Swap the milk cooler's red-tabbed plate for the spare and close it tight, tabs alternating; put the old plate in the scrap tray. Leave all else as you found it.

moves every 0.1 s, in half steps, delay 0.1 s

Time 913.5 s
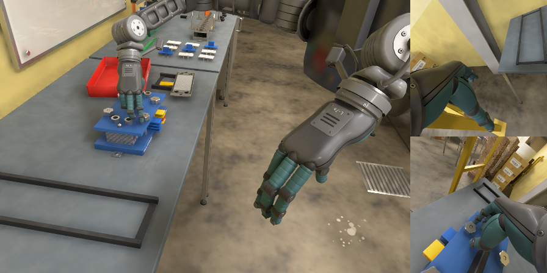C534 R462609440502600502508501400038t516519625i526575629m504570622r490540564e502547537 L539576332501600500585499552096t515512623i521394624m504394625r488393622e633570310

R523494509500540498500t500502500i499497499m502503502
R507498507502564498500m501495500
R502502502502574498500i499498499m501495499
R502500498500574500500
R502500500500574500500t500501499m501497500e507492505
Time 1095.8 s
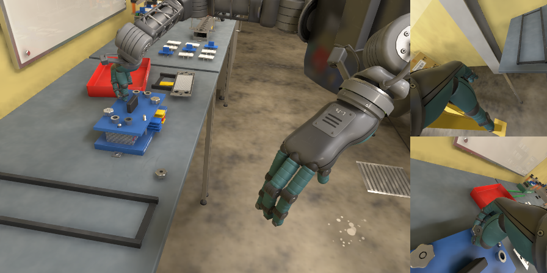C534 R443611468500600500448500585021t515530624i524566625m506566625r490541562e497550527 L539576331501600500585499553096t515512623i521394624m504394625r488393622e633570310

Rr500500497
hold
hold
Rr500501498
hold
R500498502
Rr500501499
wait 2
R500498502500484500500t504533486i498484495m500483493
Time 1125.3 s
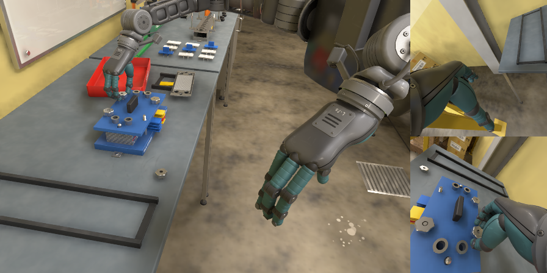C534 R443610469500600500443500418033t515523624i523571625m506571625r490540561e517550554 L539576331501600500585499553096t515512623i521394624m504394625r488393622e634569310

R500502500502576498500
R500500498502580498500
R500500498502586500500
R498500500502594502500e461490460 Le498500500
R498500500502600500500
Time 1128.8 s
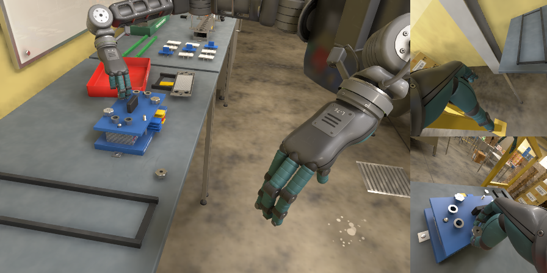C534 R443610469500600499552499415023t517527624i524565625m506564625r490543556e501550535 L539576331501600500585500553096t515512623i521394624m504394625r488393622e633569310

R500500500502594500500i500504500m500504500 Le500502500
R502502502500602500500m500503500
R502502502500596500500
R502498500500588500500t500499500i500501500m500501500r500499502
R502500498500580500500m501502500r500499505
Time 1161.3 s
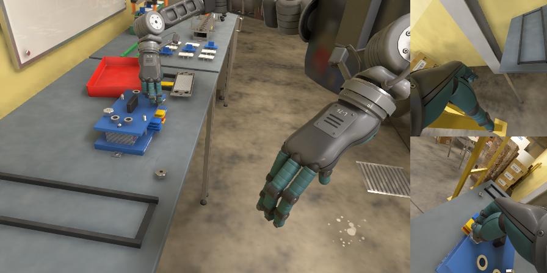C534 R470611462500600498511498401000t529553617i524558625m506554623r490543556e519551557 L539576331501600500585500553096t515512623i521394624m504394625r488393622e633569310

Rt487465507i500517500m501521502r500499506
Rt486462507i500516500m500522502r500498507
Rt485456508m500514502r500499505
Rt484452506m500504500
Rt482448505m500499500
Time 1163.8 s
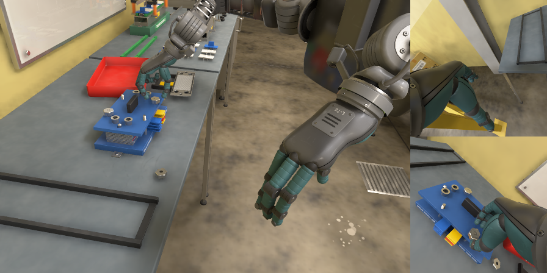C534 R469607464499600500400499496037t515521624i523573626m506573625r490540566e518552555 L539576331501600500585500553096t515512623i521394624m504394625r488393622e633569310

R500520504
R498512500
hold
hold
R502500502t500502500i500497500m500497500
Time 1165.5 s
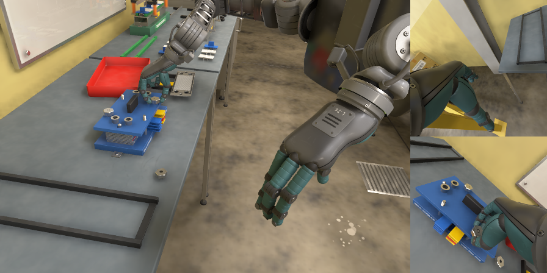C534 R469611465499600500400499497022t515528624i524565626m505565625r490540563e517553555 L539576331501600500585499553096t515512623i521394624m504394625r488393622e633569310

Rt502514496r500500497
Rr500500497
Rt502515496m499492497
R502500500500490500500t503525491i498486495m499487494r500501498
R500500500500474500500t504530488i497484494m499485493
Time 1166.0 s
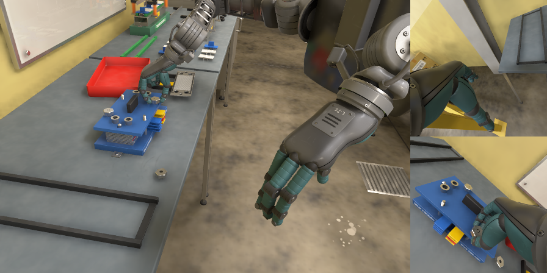C534 R469611465499600500400499496022t515528624i524565626m506565625r490540559e517553555 L539576331501600500585499553096t515512623i521394624m504394625r488393622e633569310

R500498502500452498500t504532487i497482494m500483493r500501498
R500498502500436498500t503534486i497481494m500483493r500501499
R500498500498426500500i497480493r500501499
R502498498496420500500t498538482i496477491m500483492r500501499
R502498496496420500500t495541478i495474489m500482491r500501499
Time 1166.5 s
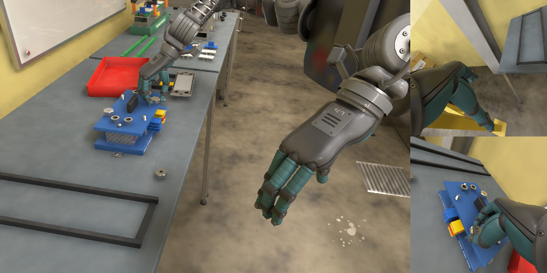C534 R468611466500600501415500447018t525530624i525566626m506561624r490542557e525549561 L539576332500600500585499552096t515512623i521394624m504394625r488393622e633569310

R503498494498422500500t491540479i496473489m500484492
R505498493498424500500t487540479m499486492
R507496491498424498500t483539479i499472488m499488493
R507496493498424498500
R505496495498422500500t486540479i493476490m500485492
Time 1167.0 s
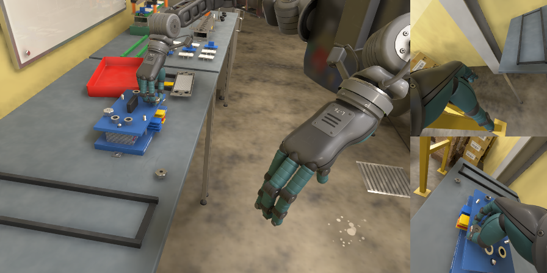C534 R468611465500600500467500405016t522531624i530562625m505562625r490543556e526548562 L539576331501600500585499553096t515512623i521394624m504394625r488393622e633569310

R500496496498424500500t497540479i490484494m500477489
R495496495500450500500t505539480i491489495m500473487
R491496495500480500500
R491496495t509539480i494485493
hold
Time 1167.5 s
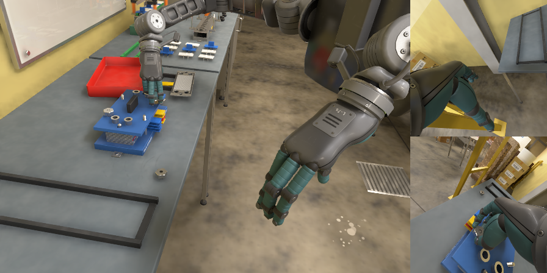C534 R470611466501600499510499401017t508531623i526560624m502567626r490543556e521551558 L539576332501600500585499552096t515512623i521394624m504394625r488393622e633569310

R489496493500498502500t509537482m503475488
R489496495500486502500t508535484i496485494m503477489
R491496495500470500500t507533485i496486494
R491496493500440500500t506531487i496486495
R493496495500410502500t504530487m504479490
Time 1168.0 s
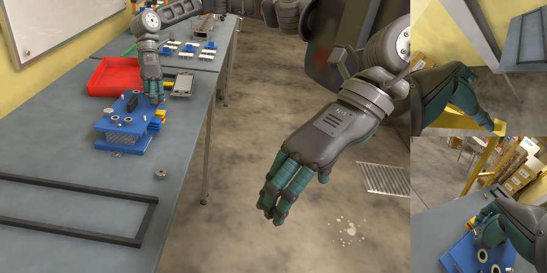C534 R470611466501600499526499404018t513531623i525562625m502565625r490543556e519552556 L539576332501600500585499553096t515512623i521394624m504394625r488393622e633569310

R495498495500394502500t502530488m504480491
R495498495500396500500t499524491i497487495m503484493
R498498498502430500500t500511497i499494498m498493497
R498498498502474500500t501501500i501500500m496500500
R500498498502530500500t501499499i500502500m497503500
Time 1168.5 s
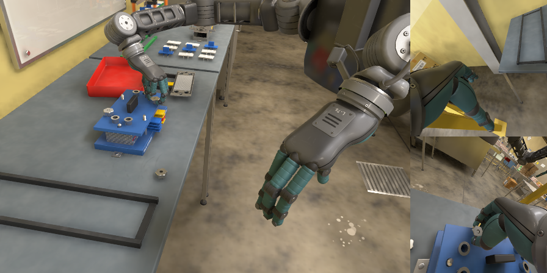C534 R469611465500600499585500448021t515528624i525564625m505565625r490543556e506561540 L539576331501600500585499553096t515512623i521394624m504394625r488393622e633569310

R500498498502578500500t501497499i500504500m497505500
R500500502502600500500t500494499i499507499m500508500r500499504
R500500504500604500500t500495500i499507499m502504500r500498506
R500500502500604500500t500497501i499504500m503502500r500498508
R502500500500602498500t500500501
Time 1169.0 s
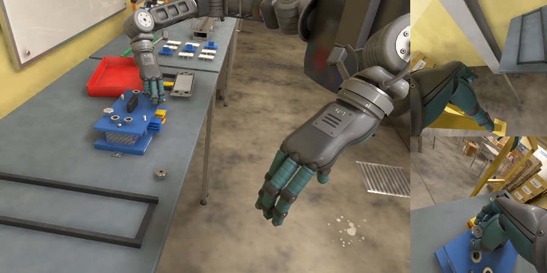C534 R469611465500600500528500404035t515521624i524572625m504571625r490541560e515555553 L539576331501600500585499552096t515512623i521394624m504394625r488393622e633569310

R502500500500592498500i500499501m502500500r500500504
R502500500498580500500i500499500m501500500r500500502
R502500500500572500500t500501500
R502502500500572500500r500500501
R500500498500572500500
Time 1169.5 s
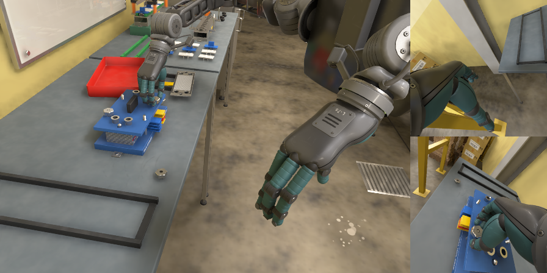C534 R469611465500600500453500412034t515522624i524571625m506571625r490540565e526547562 L539576331501600500585499553096t515512623i521394624m504394625r488393622e633569310

R500500500500572500500
R500502500502578500500
R500502500502586500500
R498500498502592500500
R498500498502598500500e440550451
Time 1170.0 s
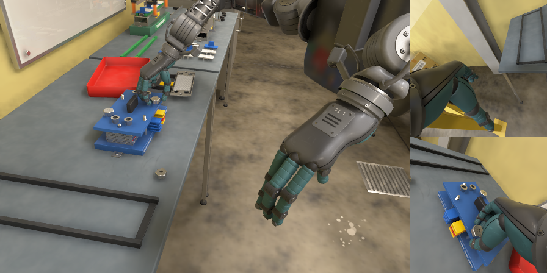C534 R469611465500600500406500465034t515522624i524571625m506571625r490540566e524548560 L539576331501600500585499553096t515512623i521394624m504394625r488393622e633569310

R498500498502604500500
R500500500502606502500t500501500i500499500m500499500e428550420
R500500500502590502500t500505500i500495500m500495500
R500498500504562500500
R502502504504546498500t500505500i500495500m500495500
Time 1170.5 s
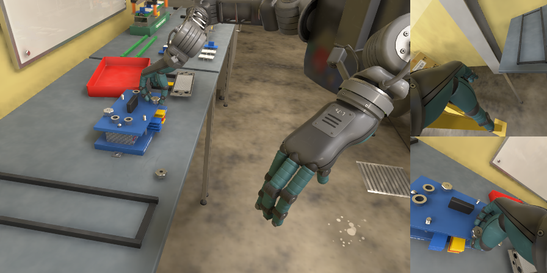C534 R469610464498600499412499548029t515525624i524569625m507568625r490540566e508561545 L539576331501600500585500553096t515512623i521394624m504394625r488393622e633570310

R502506504502540498500t500505500i500495500m499500500
R502506502502540498500t500500499i500495500m500501500e478496468
R502506502502534498500t500504499i500499500m500499500e479474472
R500506504500520498500t502515496i499494498m500493498r500500498
R502506504t503527491i498489496m499487495r500500497
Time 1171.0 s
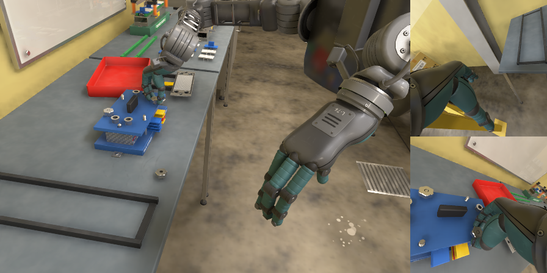C534 R469610464498600500433498574025t514526624i524565626m507566625r490540566e502561535 L539576331501600500585500553096t515512623i521394624m504394625r488393622e633569310

Rt504533488i498486495m499486494
Rt504531488r500500497
R500504502502484496500t503528490i497488496m499488495r500500497
R500504502500444496500t503525491i497489496m500489496
R500502502498410498500t502524492r500500497
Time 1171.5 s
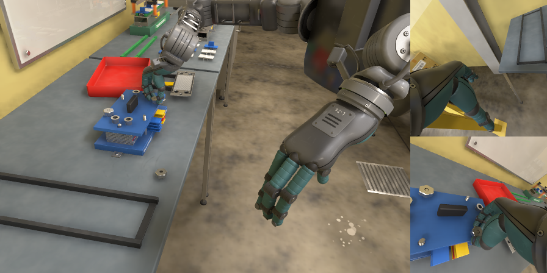C534 R469610464499600500428499569021t516528624i524564625m505564624r490541561e502560536 L539576331501600500585499552096t515512623i521394624m504394625r488393622e633569310

R502502502498396498500t501523493i499489497m501491497
R502502500498392498500t499522493i499489497m500492497r500501497
R502502500498392498500t499521493i499490497
R502502500498396500500i498490497r500501498
R502500500498402500500t499520494r500501498
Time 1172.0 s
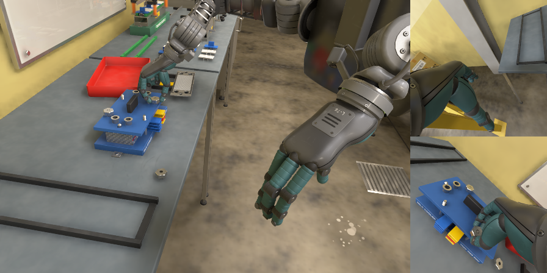C534 R469610465500600500401500483021t517528624i524564625m506564625r490541557e518553555 L539576331501600500585499552096t515512623i521394624m504394625r487393622e633569310

R502500500496408500500
R500500500496418500500
R500500500496424500500
R500500500498426500500
R498500500498426500500
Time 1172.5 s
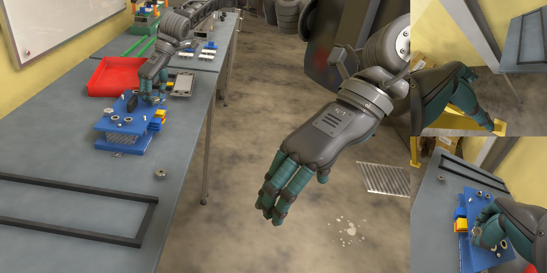C534 R469610465500600500441500419021t516528624i524564625m506565625r490542556e527547562 L539576331501600500585499553096t515512623i521394624m504394625r488393622e633569310

R498500500498426500500
R498500500500424500500
R498500498500414500500
R498500498500404500500
R498498498498396500500t499519494r500501500e439524447
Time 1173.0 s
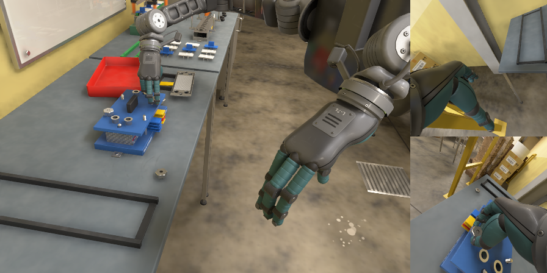C534 R469610465500600500510500401021t516528624i524564625m506565625r490542556e521551558 L539576331501600500585499553096t515512623i521394624m504394625r488393622e633569310

R500500498498394500500
R500500498500394502500
R500498498500404502500t499514496i499493498m500494498
R500498498500440500500t500504499i500498499m500498499e466504456
R500500498502486500500t500499500i500501500m500501500
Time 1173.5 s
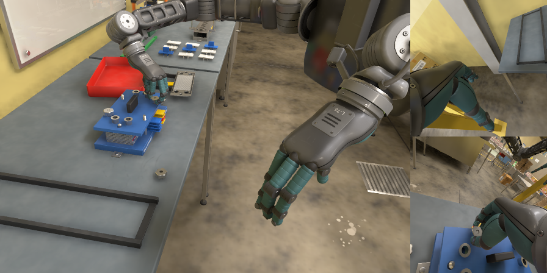C534 R469610465500600499584499445022t516527624i524564625m506564625r490543556e506557542 L539576331501600500585499553096t515512623i521394624m504394625r488393622e633569310

R500500500502542500500t500497500i500504500m500504500
R500500500502584500500t499495500i500506500m500506500r500499500
R500500502502602500500i499506500r500498504
R500500502502604500500i500503500r500499505
R500500502500604500500r500499505
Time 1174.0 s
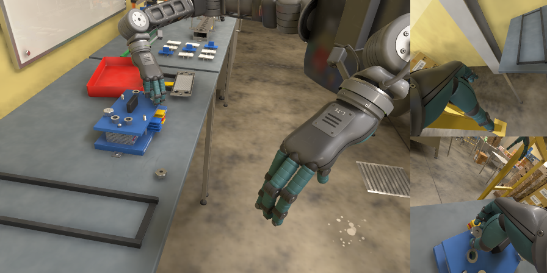C534 R469610465500600500542500409034t516522624i524571625m506571625r490542558e512554550 L539576331501600500585499552096t515512623i521394624m504394625r488393622e633569310

R500500500500600500500t499500500r500499506
R502500500500590500500r500499505
R502500500500580500500r500499504
R502500500500576500500
R502500500500574500500
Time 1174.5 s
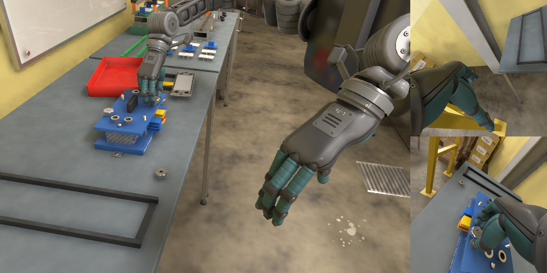C534 R469610465500600500461500408034t515522624i524572625m506571625r490540565e525549561 L539576331501600500585499553096t515512623i521394624m504394625r488393622e633569310

R502500500500572500500
R500502500500574500500
R498502500500582500500
R498500498502588500500
R498500498502594500500
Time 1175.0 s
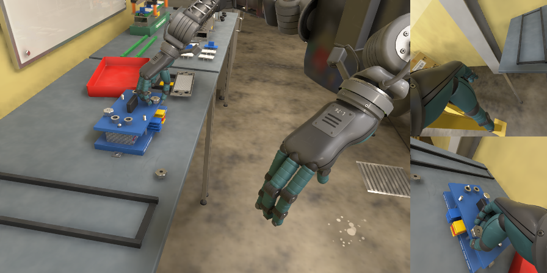C534 R469610465500600500411500455034t515522624i524572625m506571625r490540566e526549561 L539576331501600500585499553096t515512623i521394624m504394625r488393622e633569310

R498500500502602500500e431528444
R500500500502606500500
R498498500504606502500t500505500i500495500m500496500
R500502500504606500500
R500500500504602500500t500505500i500495500m500496500
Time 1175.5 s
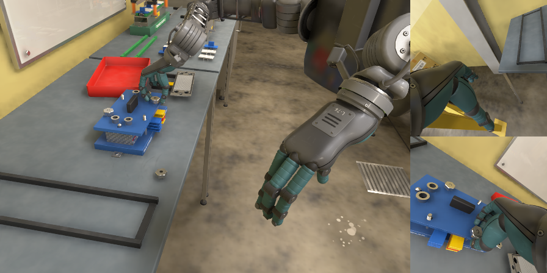C534 R469610465499600499411499545030t515524624i524569625m506569625r490540566e509556546 L539576331501600500585499553096t515512623i521394624m504394625r488393622e633569310

R502502502504568498500t500501500i499495500m500496501e465512446
Rt500499500i500495500m500496501
Rt500503499i499498499m500499499
Rt501512497i499497499m500497498r500500498
R502502498500496500500t502521495i499494498m500495497r500500497
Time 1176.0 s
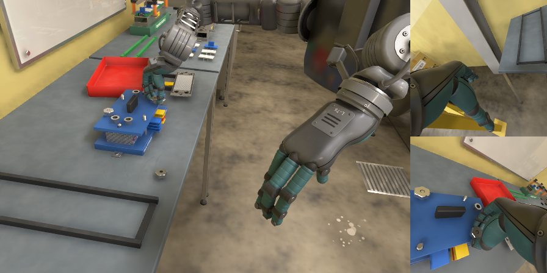C534 R469610465500600500435500576025t515525624i524565625m506565625r490540566e502559535 L539576331501600500585499552096t515512623i521394624m504394625r488393622e633569310

R500502500500462500500t502521494i499491497m500493497
R500500502498422498500i499490497m500491497r500500497
R500500502498400498500t501519494i498489497r500500497
R500502500498394500500
R502500500498392500500i498490497r500500497
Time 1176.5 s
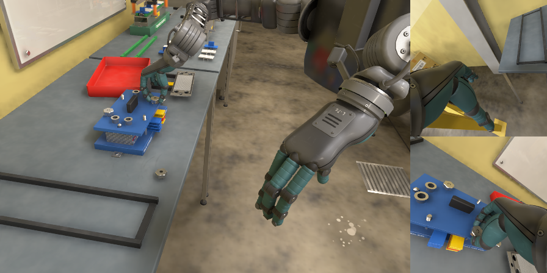C534 R469610465500600500405500530022t516528624i524565625m506565625r490540561e508556545 L539576331501600500585499552096t515512623i521394624m504394625r488393622e633569310

R502500500496394500500
R502500500496400500500r500501497
R502500500496406500500
R502500500498414498500
R500498500498422500500r500501499
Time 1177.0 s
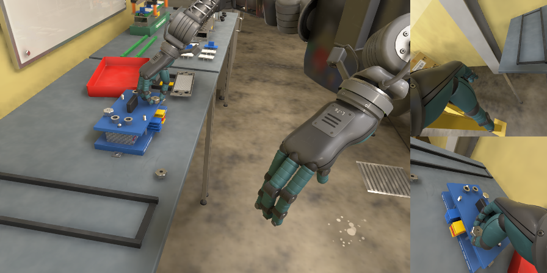C534 R469610465500600500418500443022t515528624i524565625m506566625r490541557e525549561 L539576331501600500585499552096t515512623i521394624m504394625r488393622e633569310

R500498498496426500500
R500498498496426500500
R500498498498426500500r499501499
R500498498500424500500
R500498498500418500500
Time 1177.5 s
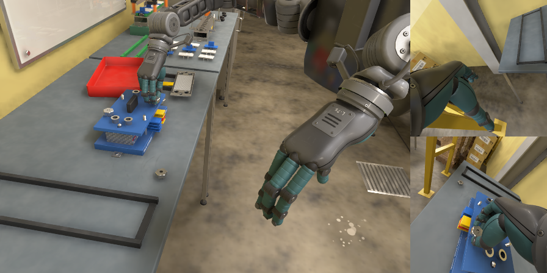C534 R469610465500600500472500404022t515528624i524565625m506566625r490542556e526548561 L539576331501600500585499552096t515512623i521394624m504394625r488393622e633569310

R500498498498410500500
R500498498498402500500
R500498498498398500500e437520441
R500498498500394500500
R500498498500394502500t502518495
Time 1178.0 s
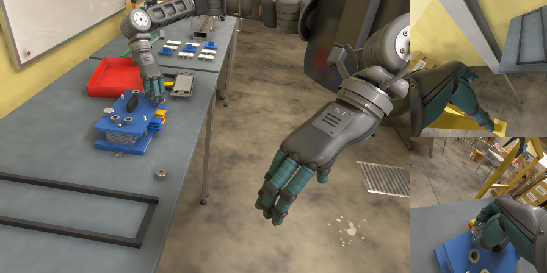C534 R469610465500600499554499416022t515528624i524565625m506566625r489543556e513554551 L539576331501600500585499553096t515512623i521394624m504394625r488393622e633569310

R502498498500420500500t501509498i499496499m500496498
R502498498500460500500t499500500i500501500m500501500
R502500500502516500500t499498500i500503500m500503500e505490509
R500500500502568500500t499497499i500504500m500505500
R500500502502596500500t499497499i500504500
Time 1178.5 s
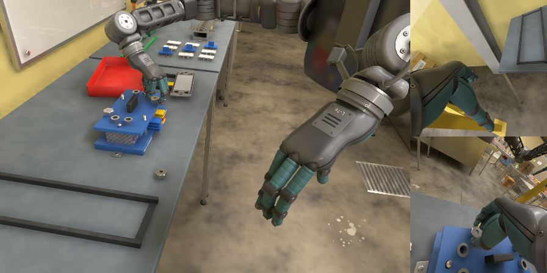C534 R469610464500600500578499438027t515525625i524567625m506567625r489543556e505556541 L539576331501600500585499552096t515512623i521394624m504394625r488393622e633569310

R502502504502604500500m500503500
R502502502502604500500t500499500i500502500r500499503
R500500500500600500500r501498506
R500500500500594500500r501497507
R502500502500584500500r501499506
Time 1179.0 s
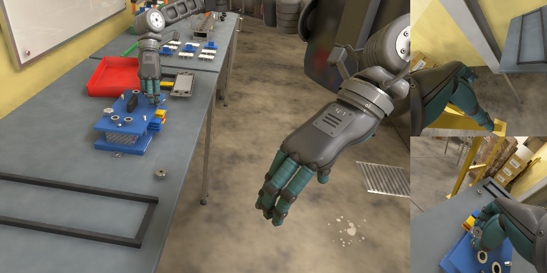C534 R469610465500600500498500400033t515523624i524571625m506571625r490541560e520551557 L539576331501600500585499552096t515512623i521394624m504394625r488393622e633569310

R502500500500578500500r500500504
R500500500500574500500r500500503
R502502500500574500500
R502502500500574500500r500500501
R500500498500578500500
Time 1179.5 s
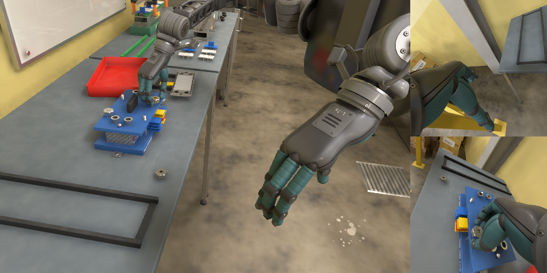C534 R469610465500600500433500425033t515523624i524571625m506571625r490540566e527548562 L539576331501600500585499553096t515512623i521394624m504394625r488393622e633569310

R498500498502582500500
R498500500502590500500
R498500500502598500500
R498500500502604500500e428530436
R498500498502606502500
